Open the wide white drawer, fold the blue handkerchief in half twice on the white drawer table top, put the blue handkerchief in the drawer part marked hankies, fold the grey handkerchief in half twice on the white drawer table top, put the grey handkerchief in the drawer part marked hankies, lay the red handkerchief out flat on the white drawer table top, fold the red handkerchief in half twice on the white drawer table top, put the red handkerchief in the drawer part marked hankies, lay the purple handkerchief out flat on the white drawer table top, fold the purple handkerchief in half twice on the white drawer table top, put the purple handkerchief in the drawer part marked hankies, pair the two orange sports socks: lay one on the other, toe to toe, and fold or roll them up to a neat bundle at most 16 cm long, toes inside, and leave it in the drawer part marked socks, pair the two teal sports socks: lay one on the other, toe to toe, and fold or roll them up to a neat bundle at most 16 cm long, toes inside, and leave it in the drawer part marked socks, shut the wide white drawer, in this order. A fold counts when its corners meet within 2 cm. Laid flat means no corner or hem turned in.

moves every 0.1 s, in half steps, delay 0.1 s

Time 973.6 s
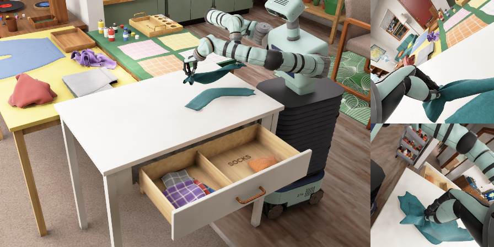C533 R571718722500600501511501401000t511532605i519539605m503542605e541687814 L509718688500600501589500454000t512470605i517458605m504459605e596678651

hold
hold
hold
hold
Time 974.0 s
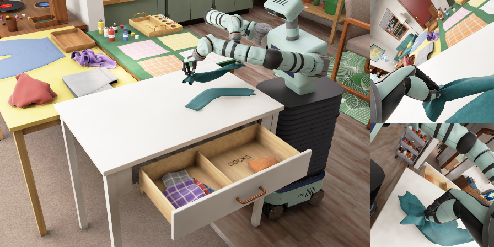C533 R571718724500600500511500401000t511532605i519539605m503542605e542687813 L508718690501600500589499454000t512470605i517458605m504459605e597678650

R504496496
hold
hold
hold
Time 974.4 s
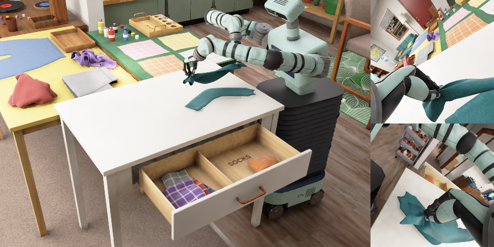C533 R571718723500600500511500401000t511532605i519539605m503542605e542687813 L509718689501600500589500454000t512470605i517458605m504459605e597678649

hold
hold
hold
R503506499 L504506500
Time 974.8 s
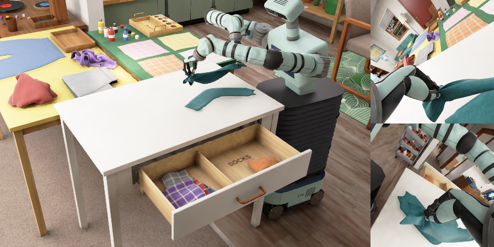C533 R571718723500600500511500401000t511532605i519539605m503542605e542687813 L509718689501600500589500454000t512470605i517458605m504459605e597678650

R503518499 L504518500
R503528499 L504528497
R504532497500498500500 L505532494499500502500
R508534493 L511532492
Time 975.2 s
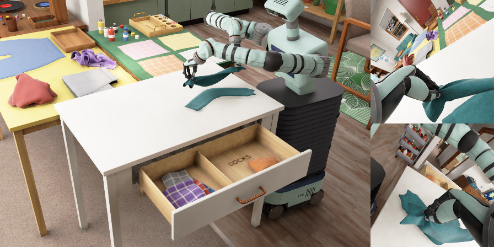C533 R571723723500600500511500401000t511532605i519539605m503542605e541690813 L509723689500600500589500454000t512470605i517458605m504459605e597680649

R513532488 L513530487
R515528483 L516528481
R518526478 L518528478
R517526475 L519526476
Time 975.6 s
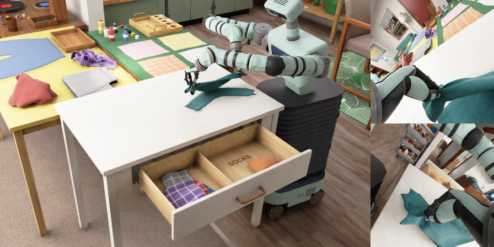C533 R573730720500600500512500401000t511532605i519539605m503542605e539694810 L511730685500600500589500454000t512470605i517458605m504459605e598683644

R516526477 L519524476
R518524478 L518524478
R518526478 L517524479
R517526479 L515526479e509510487
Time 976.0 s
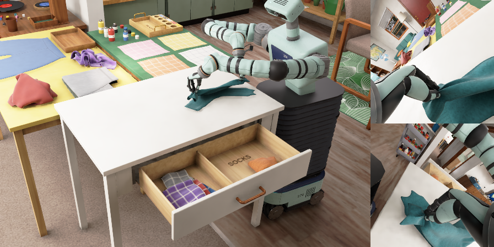C533 R577737714500600500512500401000t511532605i519539605m503542605e537700801 L515737680500600500589500454000t512470605i517458605m504459605e602686637

R516528481 L516528481e506512487
R515530483 L516528481
R513530484 L513530484
R508522488 L510524489
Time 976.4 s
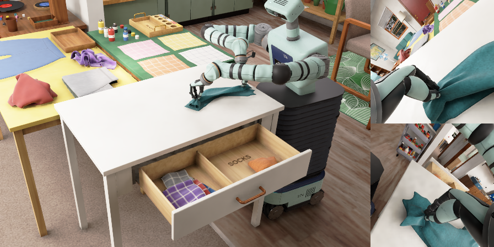C533 R579744711500600500512500401000t511533605i519539605m503542605e536704796 L517743676500600500589500454000t512470605i517458605m504459605e604688635

R507516495 L507516495
R505506498 L505506498
hold
hold
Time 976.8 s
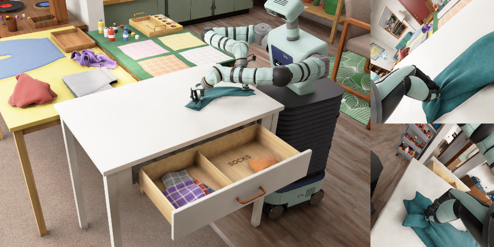C533 R580747709500600500512500401000t511533605i519539605m503542605e536707793 L518747675500600500589500454000t512470605i517458605m504459605e605690633

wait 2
L502498501
R502500501
hold
L503498499
hold
L502498501
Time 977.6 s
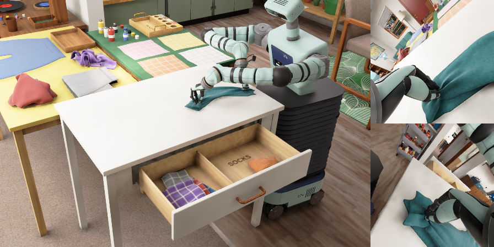C533 R580747709500600500512500401000t511533605i519539605m503542605e536707793 L518747674500600500589500454000t512470605i517458605m504459605e605690633

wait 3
Rt503520492i498490495m500496497 Lt503480492i499511495m500504497
Rt502503497i500507501m500508500 Lt502495497i500496500m500491500
Rt502485500i500519502m500519501 Lt501512499i500481500m500481500
Rt503480500i502521501m501521500 Lt501518500i500478500m500478501
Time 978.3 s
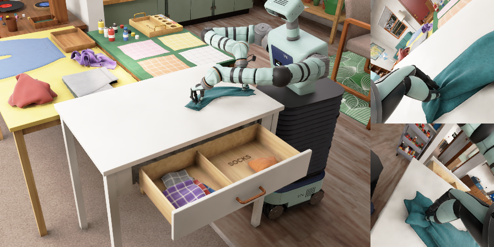C533 R580747709500600500512500401000t510533604i516544605m503546605e536708793 L518747674500600500589500454002t512469604i518455606m503454605e605690633

Rt502479500i501517499 Lt500521500i500480499m500484500
Rt501489500i500511499 Lt500511500i500490500m500491500
Rt500496500m500503500 Lt500503500i500497500
hold
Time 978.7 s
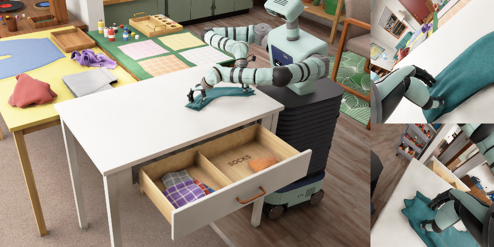C533 R580747709500600500512500401038t513513605i518563605m504564605e536708793 L518747674500600500589500454040t513488604i518434605m503436605e605690633

hold
Rt500501500
hold
L504498502
R502500501 L504500502
hold
R503500499 L502500501
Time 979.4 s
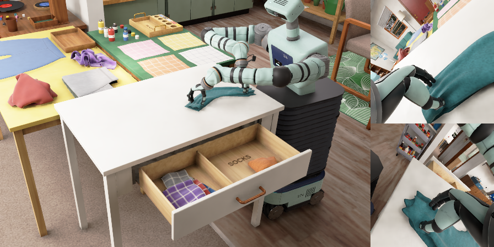C533 R580747709500600500512500401040t513513605i518566605m504565605e536708794 L518748675500600500589500454040t513487605i518434606m503434606e605690633

hold
hold
R502494501 L504494502
R503480504 L504480502t500506500i500495500m500495500
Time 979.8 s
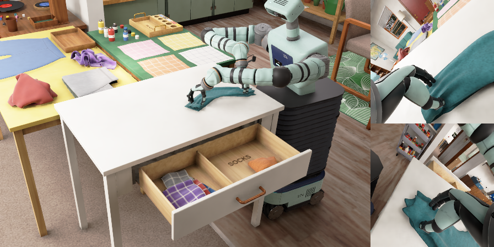C533 R580748709500600500512500401040t513513605i518566605m504565605e536708793 L518748675500600500589500454040t513487605i518434606m503434606e604691633

R500464504 L503464499500498500500t500512500i500489500m500489500
R496454509500502500500 L504456502500494500500i500489500m500489500
R490450515 L508456506500490500500
R479452525500504500500 L516460513500484500500
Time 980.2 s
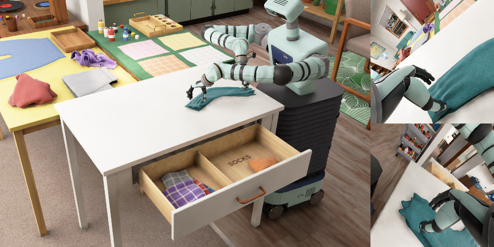C533 R579741710500600500512500401040t513513605i518566605m504565605e536703795 L518742674500600500590500456059t513496605i518425606m503425606e605687633

R466458537499506502500 L524466519500480500500
R457464546500506500500 L531472527500480500500
R452470547500506500500 L534476530500478500500
R450474547500506500500 L534482530500478500500e507458513
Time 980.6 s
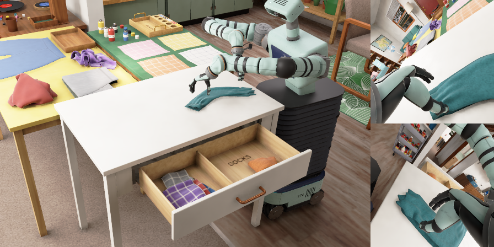C533 R572733717500600500508500400040t513513605i518566605m504565605e538696807 L523735678500600500595500469064t513499605i518422606m503422606e608679634

R451476545502508501500 L535488529500478500500e505462516
R453476541502508501500 L535490529500478500500e502466519
R454480539500508500500 L532494529499476497500
R451480540500510500500 L532494529499476497500
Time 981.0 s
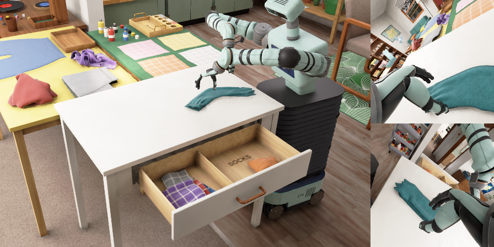C533 R561728727500600500503500400040t513513605i518566605m504565605e544693822 L530732685499600500599501486064t513499605i518422606m503422606e610669636

R452482543502510501500 L534494530500476500500
R453484541502508501500 L536494531500476500500
R453484541500508500500 L536494531500476500500
R451488540500510500500 L534496530500478500500
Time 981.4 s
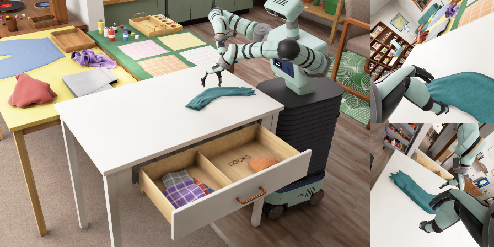C533 R550724737500600500496500400040t513513605i518566605m504565605e551690833 L537732691499600500600501504064t513499605i518422606m503422606e610662642

R451490540502510501500 L531500527501480498500
R451490540502510501500 L530502524501482498500
R453492541502512501500 L531504522500482500500
R453494541501512503500 L531508522500484500500
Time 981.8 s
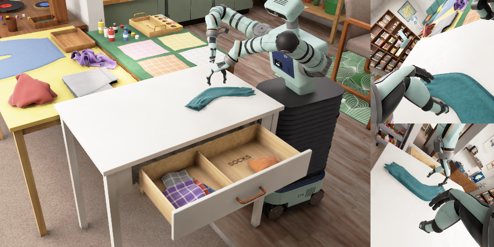C533 R538722746500600499488500401040t513513605i518566605m504565605e557688840 L543732698500600500598500520064t513499605i518422606m503422606e609657648

R454492539501512503500 L530512521500486500500
R463494533500508500500 L523510516500488500500
R476496521500506500500 L517506511500492500500
R488496510
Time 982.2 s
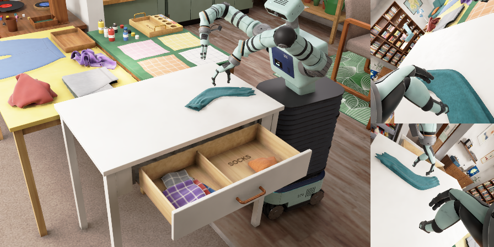C533 R528722755500600499481499402040t513513605i518566605m504565605e561687844 L549735702499600500595501531064t513499605i518422606m503422606e608654655

hold
hold
hold
hold
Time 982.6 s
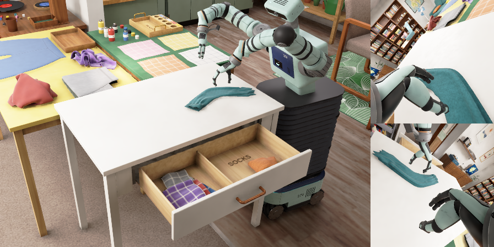C533 R526722756500600500479500402040t513513605i518566605m504565605e562687844 L550735703499600500595501532064t513499605i518422606m503422606e608654656

L504498500500498500500
hold
R505496498 L503496499500500500500
hold
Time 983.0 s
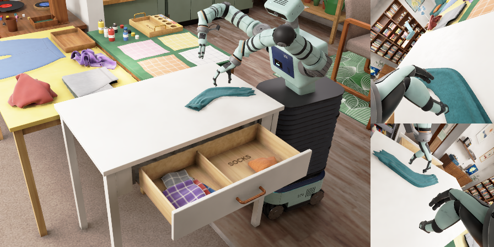C533 R526722756500600500479500402040t513513605i518566605m504565605e562687844 L550735703500600500594500533064t513499605i518422606m503422606e608654656

hold
R503498499 L503498499
hold
L504506504
L507518513
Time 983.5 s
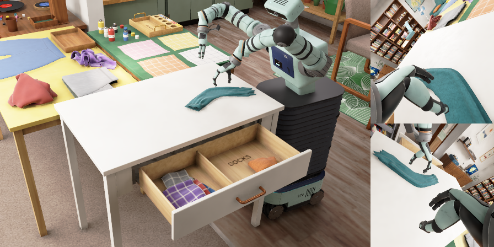C533 R527722756500600500479500402040t513513605i518566605m504565605e562687844 L550736703500600500595500533064t513499605i518422606m503422606e608654656

L510528516
L509532513
L505534507501500498500
L504534504
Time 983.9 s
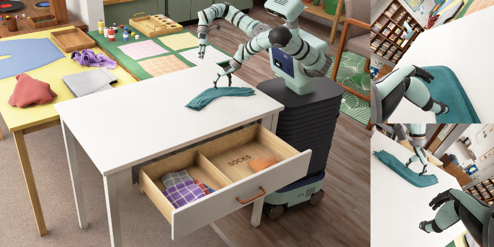C533 R527722756500600500479500402040t513513605i518566605m504565605e562687844 L551742706500600500595500533064t513499605i518422606m503422606e604656659

L504526502
L504510500
hold
hold
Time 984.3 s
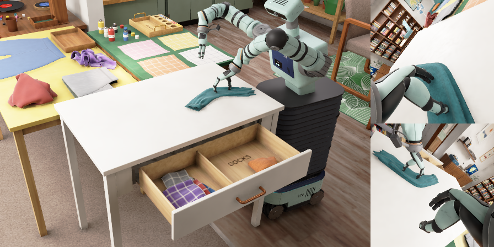C533 R527722756500600500479500402040t513513605i518566605m504565605e562687844 L552747707501600500594499533064t513499605i518422606m503422606e601659660

hold
hold
L501498498
L503500499
L503502499
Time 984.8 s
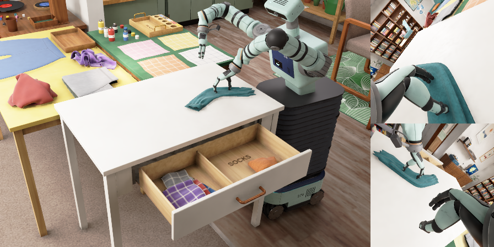C533 R527722756500600500479500402040t513513605i518566605m504565605e562687844 L551747707500600500595499533064t513499605i518422606m503422606e601660660

hold
hold
L503500499
hold
L503500499
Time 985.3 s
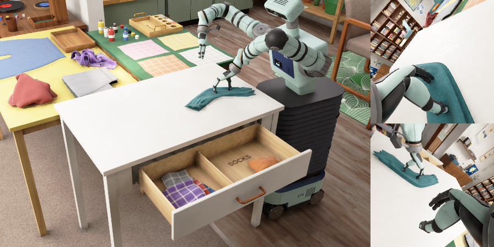C533 R527722756500600500479500402040t513513605i518566605m504565605e562687844 L551748707500600500595500533064t513499605i518422606m503422605e601660660

hold
L503500499
hold
Li500500499m500500499
hold
Lt500496500i500504500m500505500
L503500499i500507501
Lt500496500m500505501
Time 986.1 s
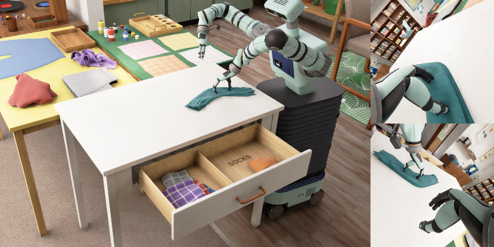C533 R527722756500600500479500402040t513513605i518566605m504565605e562687844 L551748707500600500595500533061t513498605i518424605m503424605e601660660

L503502499t500496500i500505500m500505500
Lt500495500m500505500
Li500503500m500505500
Lt500495500i500505500m500505500
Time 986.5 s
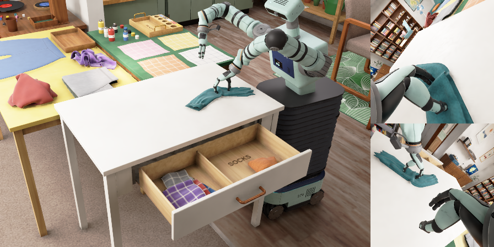C533 R527722756500600500479500402040t513513605i518566605m504565605e562687844 L551748707500600500595500533053t513494605i518429605m503429605e601660660

L504500500t500495500m500505500
Lt500495500i500505500m500505500
L503502499t500495500i500505500m500505500
Lt500495500i500505500m500505500
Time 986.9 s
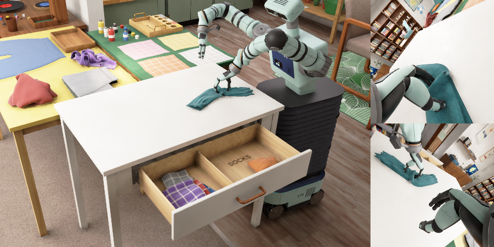C533 R527722756500600500479500402040t513513605i518566605m504565605e562687844 L551748707500600500595500533046t513491605i518432605m503434605e601660660

Li500505500m500505500
Lt500495500i500505500m500505500
Lt500495500i500505500m500505500
Lt500495500i500506500m500505500
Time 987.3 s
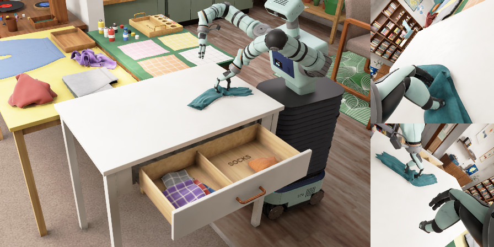C533 R527722756500600500479500402040t513513605i518566605m504565605e562687844 L551748707500600500595500533036t513487605i517438605m503439605e601660660

Lt500495500i500506500m500505500
Lt500495500i500506500m500505500
Lt500495500i500506500m500505500
Lt500494500i500506500m500505500
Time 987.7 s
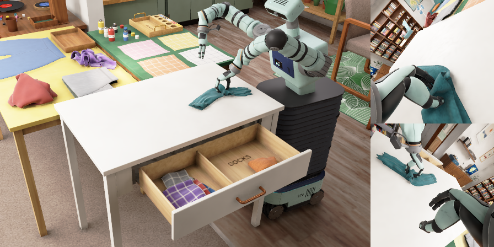C533 R527722756500600500479500402040t513513605i518566605m504565605e562687844 L551748707500600500595500533027t512484605i517443606m503444605e601660660

Lt500494500i500506500m500505500
Lt500493500i500506500m500505500
Lt500493500i500507500m500505500
L503500499t500493499i500507499m500505500
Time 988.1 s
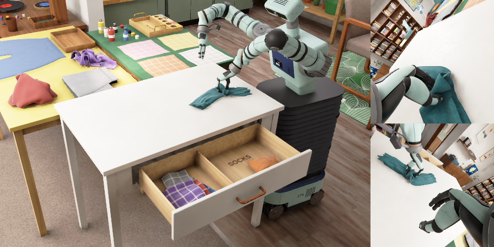C533 R527722756500600500479500402040t513513605i518566605m504565605e562687844 L551748707500600500595500533017t512479605i518449606m503450605e601660660

Lt500492499i500508499m500505500
L503502499t500492500i500507499m500506500
Lt501497500i500507499m500506500
Li500507498m500507499
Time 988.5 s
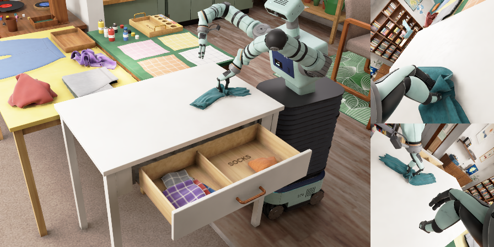C533 R527722756500600500479500402040t513513605i518566605m504565605e562687844 L551748707500600500595500533008t512475606i518455606m503454606e601660660

Lt501492498i500504499m500502499
Lt501483495i499508497m500504497
Lt502475492i498513495m501506496
Lt503470489i498516493m501508496
Lm501508496
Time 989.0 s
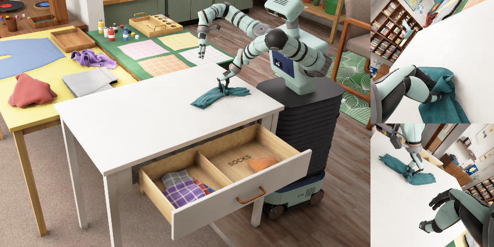C533 R527722756500600500479500402040t513513605i518566605m504565605e562687844 L551748707500600500595499533005t512474606i518457606m504457606e601660660

hold
Li499516493
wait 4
L503496499
L503486499
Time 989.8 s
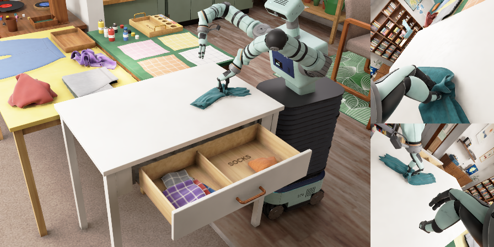C533 R527722756500600500479500402040t513513605i518566605m504565605e562687844 L551748707501600500594499533004t512474606i518458605m504457606e601660660

L504476497499502502500
L504462496
L503448495
L500444496502500501500
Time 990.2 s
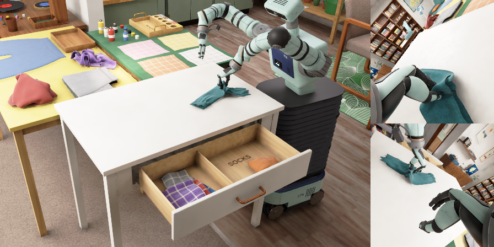C533 R527722756500600500479500402040t513513605i518566605m504565605e562687844 L552742706500600500595500532004t512474606i518458605m504457606e603657659

L501444494
L502446492502500501500
L499444493504500502500t503471489
L498446490504500502500
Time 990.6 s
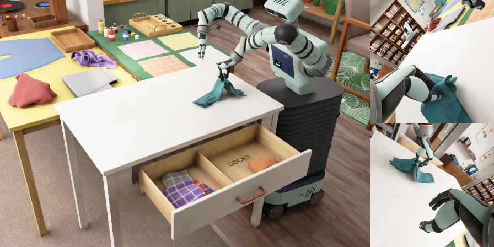C533 R527722756500600500479500402040t513513605i518566605m504565605e562687844 L551730705499600502595500532004t512474606i518458605m504457606e609652656

L501446489504500502500
L499446488504500502500m500509495
L498446486504500502500
L499446484506500501500
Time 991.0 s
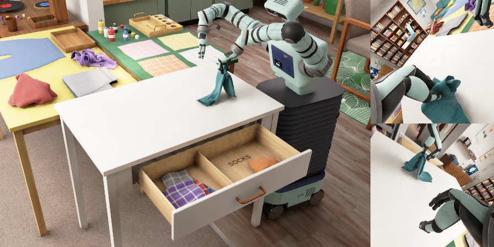C533 R527722756500600500479500402040t513513605i518566605m504565605e562687844 L550719703498600505595501532004t512474606i518458605m502457606e615648652

L499446484i498516492
L500448482504500502500t504470488m503509496
L502448483505500503500
L500448482505500503500
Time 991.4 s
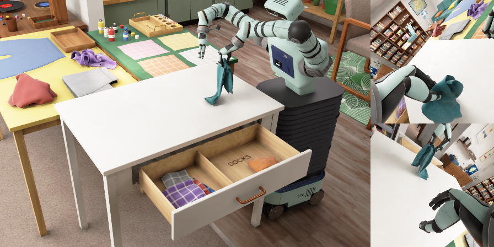C533 R527722756500600500479500402040t513513605i518566605m504565605e562687844 L550708699497600508595500532004t512474606i518458606m502457606e621647648

L500448482505500503500
L501448480505500503500
L502448479504500502500
L502448479504500500500
